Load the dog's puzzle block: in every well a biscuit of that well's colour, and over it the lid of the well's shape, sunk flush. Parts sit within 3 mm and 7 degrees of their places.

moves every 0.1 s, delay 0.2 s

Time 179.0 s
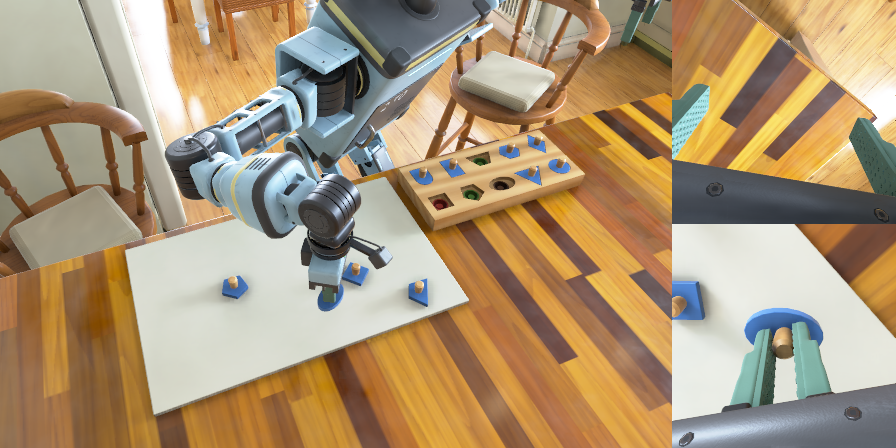C548 R502689385499600499480499402015e440656426 L674653544500600500568500573110e652632610

R540500536501507500500e518496487 Le500500499
R540500536501507500500
R540499536500507500500
R540501536500507500500
R540500535501508500500
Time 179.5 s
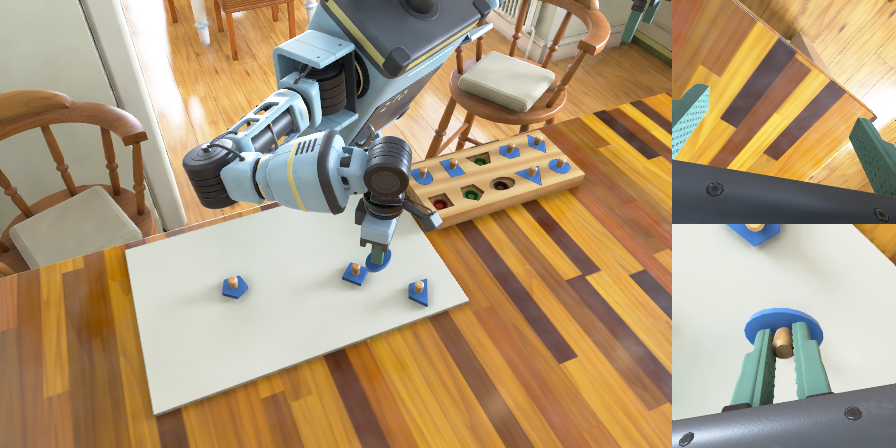C548 R524689405499600500467500406015e451654418 L674653544500600500568500573110e652632610

R540500535501508500500
R540500535500507500500e539492486
R539500535500507500500e541493488
R539499535500507499500e544495490
R540500535500507499500e548495493
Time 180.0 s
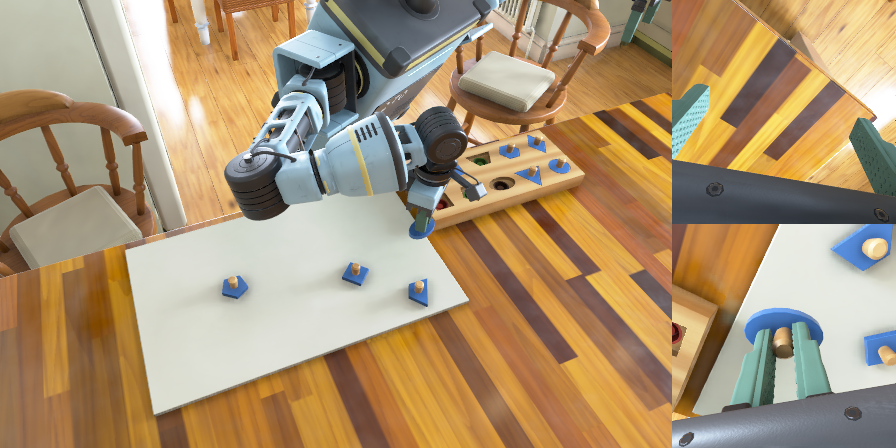C548 R546689425499600501454500411015e472652410 L674653544500600500568500573110e652632610

R540499535500507500500e550491496
R540500535501508500500
R540501535501508500500
R540499535500507499500
R540500535500507499500
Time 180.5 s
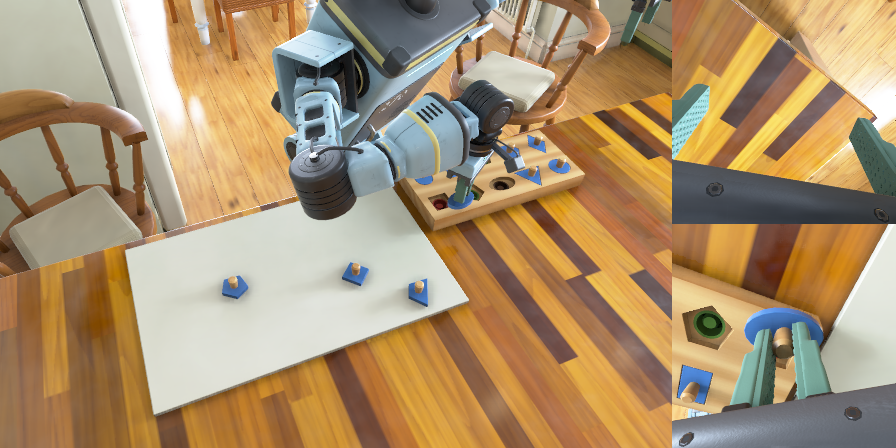C548 R568689444499600502442501418015e500648409 L674653544500600500568500573110e652632610

R540502535500507499500
R538506534500507500500
R532513528500507500500e539499516
R525519521500507499500
R514517512500506499500
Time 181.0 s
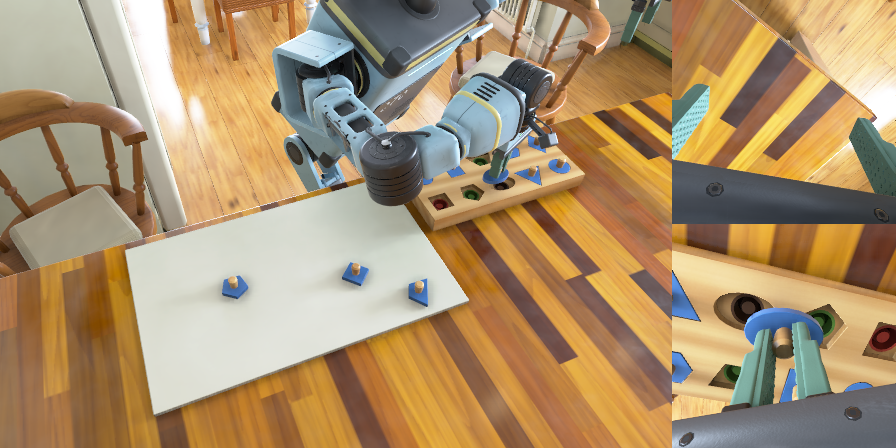C548 R588692463499600502432501427015e526647417 L674653544500600500568500573110e652632610

R505513504500504499500
R500508500
hold
hold
hold
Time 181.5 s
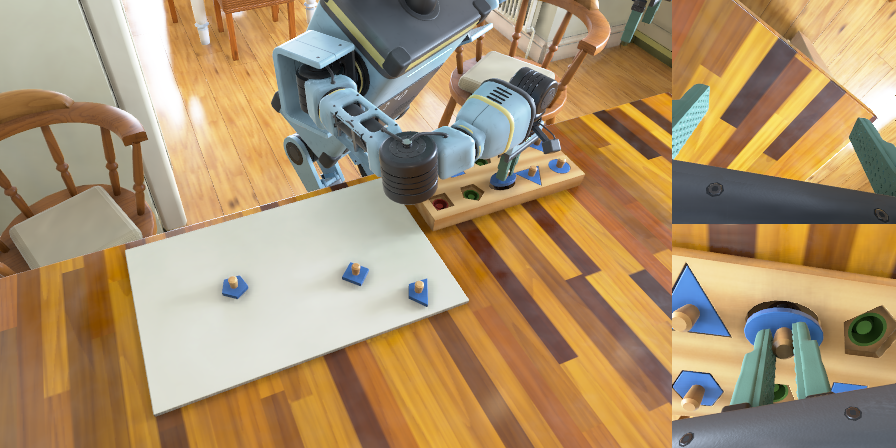C548 R592698466500600502428501431015e530649418 L674653544500600500568500573110e652632610

R501502500
R501506500
R501508500
R501508500
R500507500
R500506500
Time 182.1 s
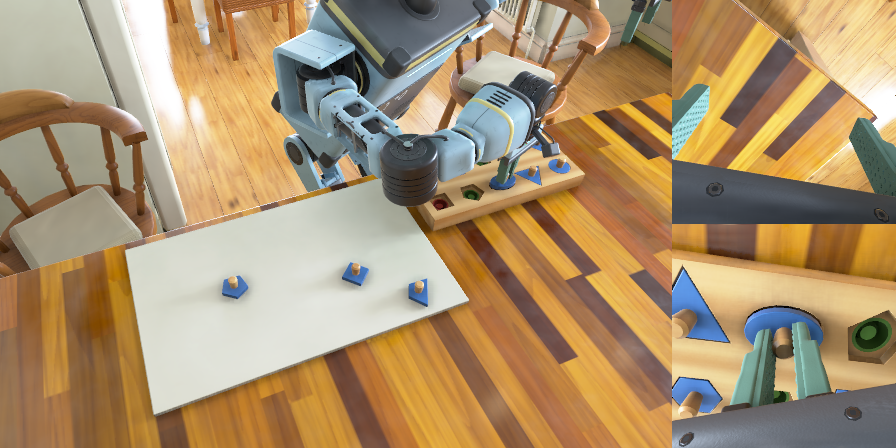C548 R592701466500600502428502431015e531651418 L674653544500600500568500573110e652632610

R500504500
hold
hold
R500500500500500500513
hold
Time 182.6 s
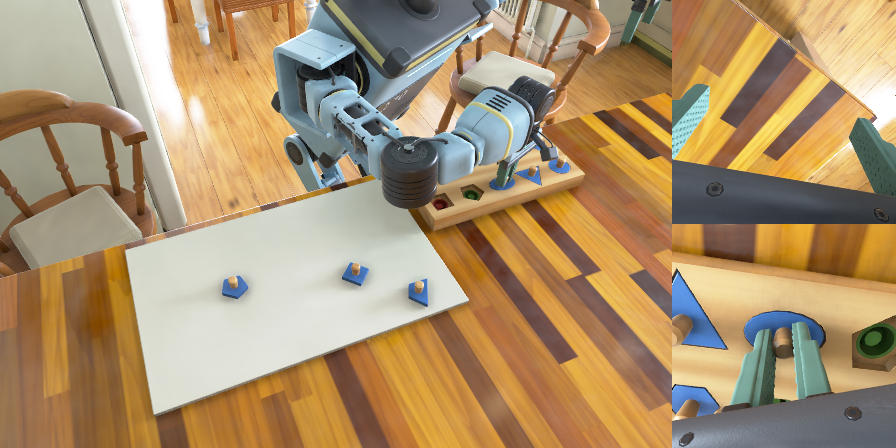C548 R592702466500600502428501431015e531652418 L674653544500600500568500573110e652632610

hold
hold
R500498500
R500489500
R498479497500500500505
R488476485
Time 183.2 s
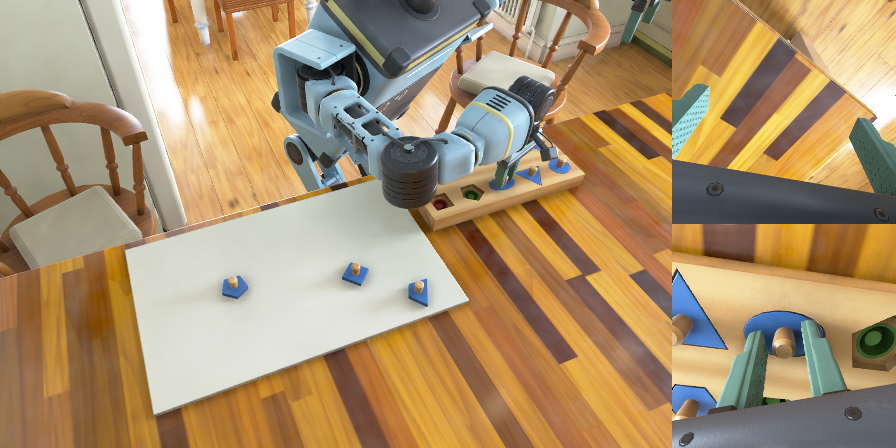C548 R592702466500600502428501431028e531651418 L674653544500600500568500573110e652632610

R478480472
R471489463
R468496459
R468499458
R469500459e453502490
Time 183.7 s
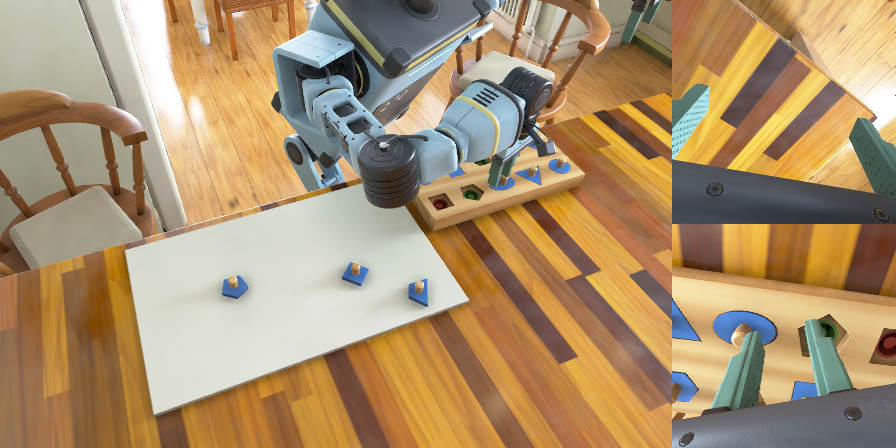C548 R582692453501600502428502431033e514649412 L674653544500600500568500573110e652632610

R468500459
R468500459
R468500459
R469500458
R469500458
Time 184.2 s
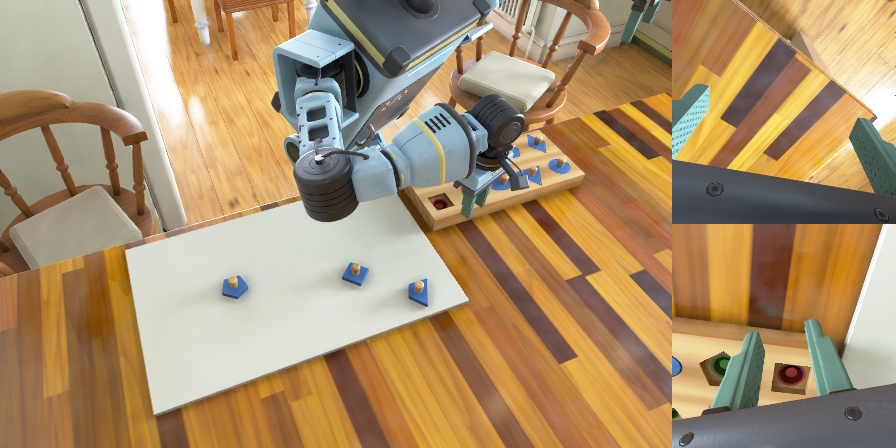C548 R565692430500600501428501431033e489651408 L674653544500600500568500573110e652632610

R468500459
R468501459
R469503459499499500500e472502506
R473508464e477501506
R479512472
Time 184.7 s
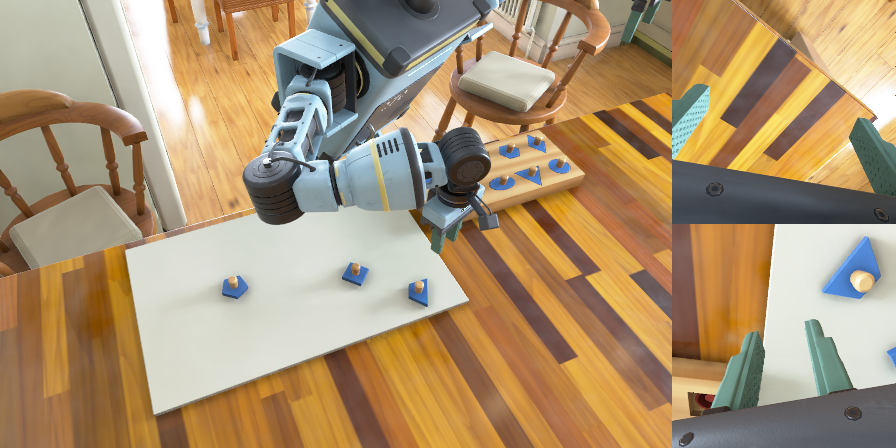C548 R547692407500600501428501431033e470653411 L674653544500600500568500573110e652632610

R487513483
R494512492
R499506498
R500502500
hold
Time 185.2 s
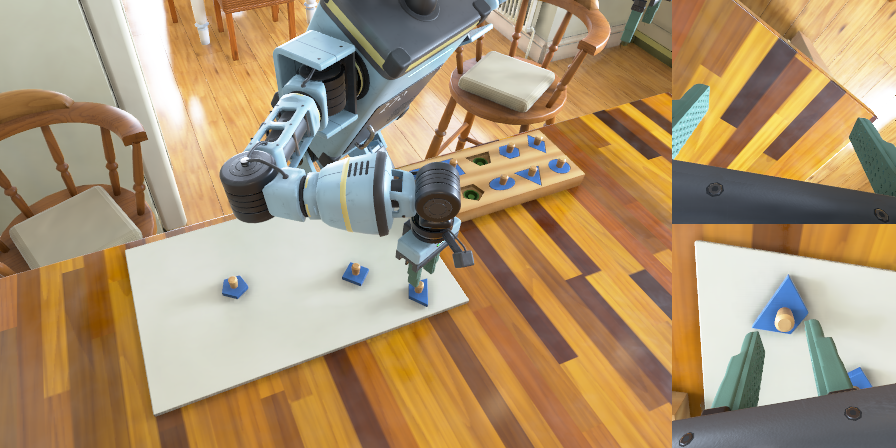C548 R539698396500600500428500430033e464655412 L674653544500600500568500573110e652632610

hold
R500508500
R501517501
R500519501
R500515500
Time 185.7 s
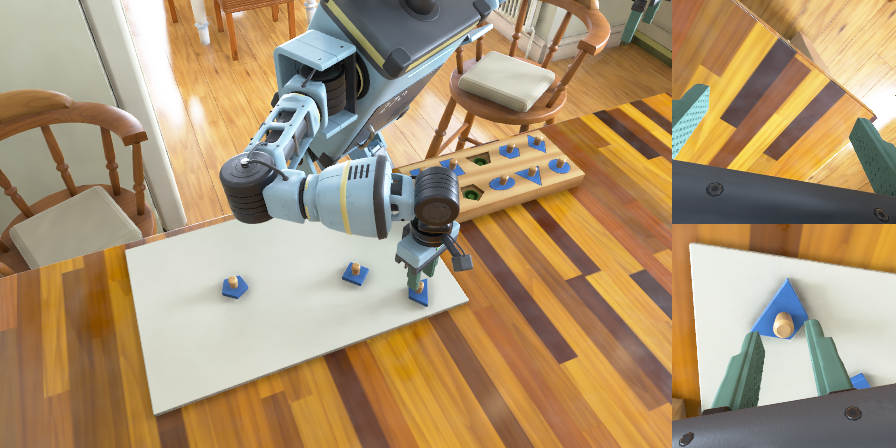C548 R539702396500600500428500430033e464656412 L674653544500600500568500573110e652632610

R500510499
R500507500
hold
hold
R500499500500500500476
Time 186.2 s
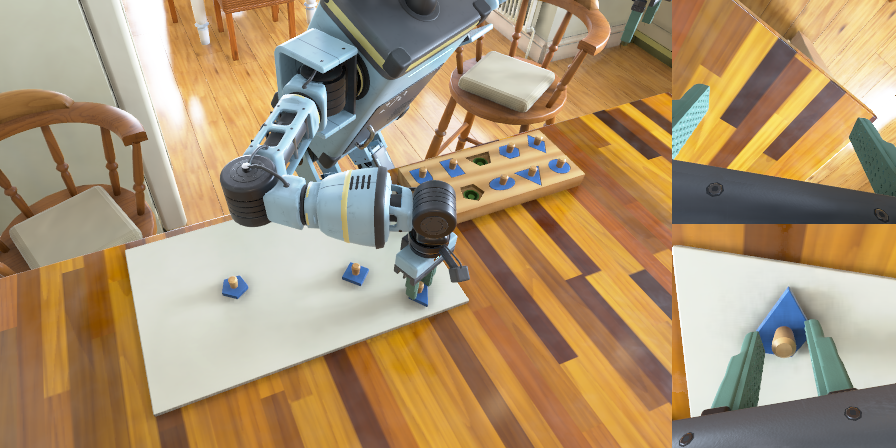C548 R539707396500600500428500430033e464658413 L674653544500600500568500573110e652632610

hold
R501500500
hold
R500499500
R500493500500500500493
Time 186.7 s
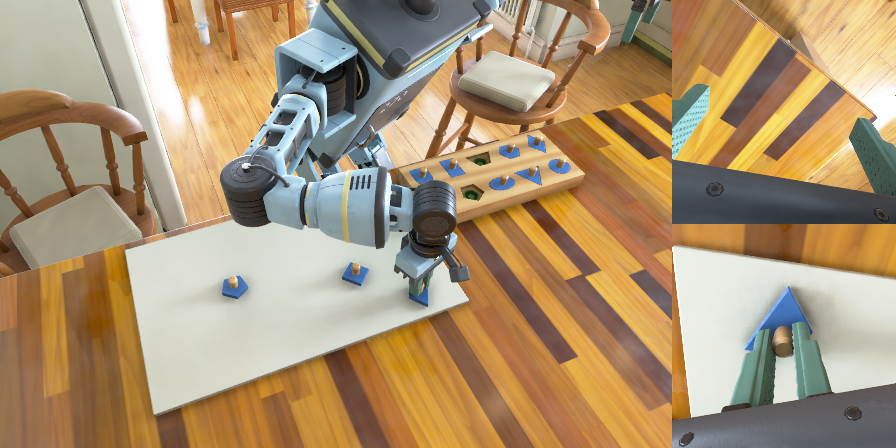C548 R539707396500600500428500430015e464658413 L674653544500600500568500573110e652632610

R500486500500499500500
R501479502500496500500
R502474505500492500500
R505472512500487500500
R509474519500483501500
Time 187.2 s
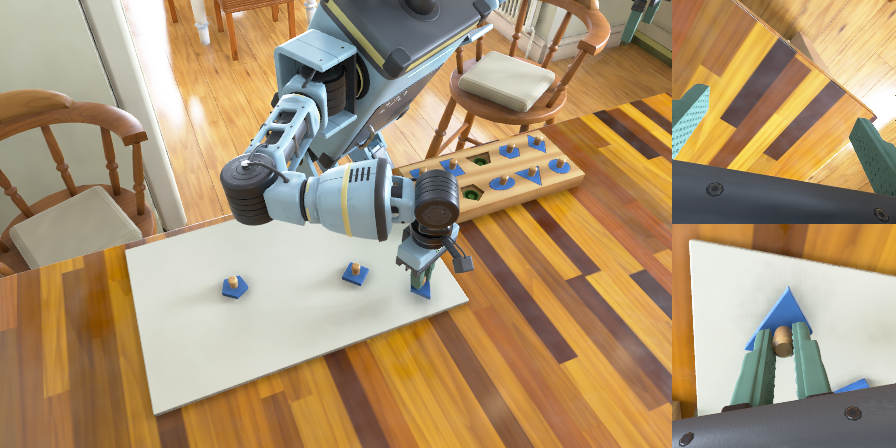C548 R540700397500600500431500427015e464656412 L674653544500600500568500573110e652632610

R513479525500481500500e511490497
R515487530500481500500
R516493533500481500500
R516498533500481500500
R517499533501481500500
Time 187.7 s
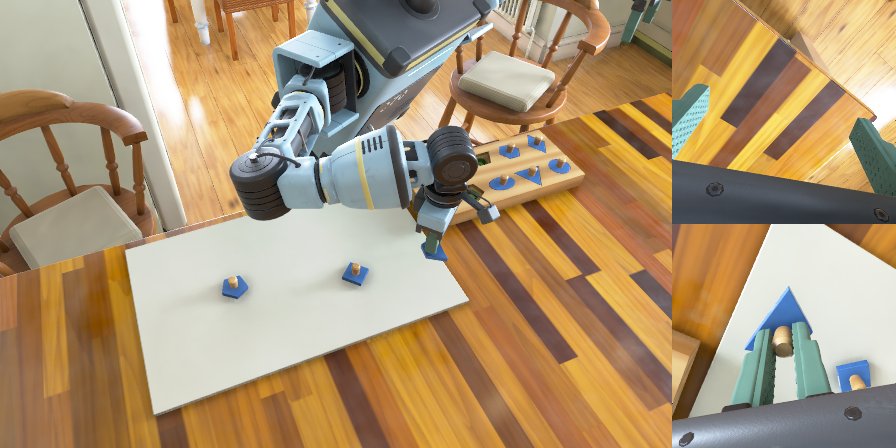C548 R547689411500600500462500408015e471652411 L674653544500600500568500573110e652632610

R517500533501481500500
R517501533500481500500e523495497
R517501533500481500500
R516500533500481500500
R516499533500481500500
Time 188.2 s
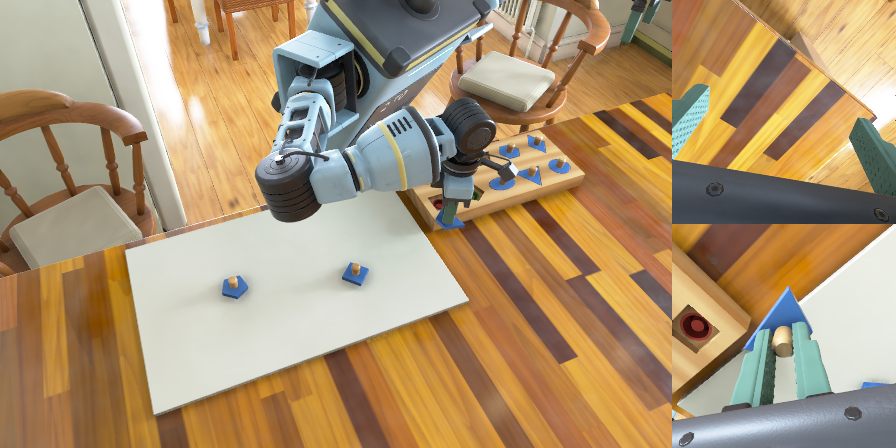C548 R556689430500600500498500400015e483650409 L674653544500600500568500573110e652632610

R517500533501481500500
R517500533501481500500
R517500534500481500500e531495502
R517500534500481499500e531493504
R517500533500481500500
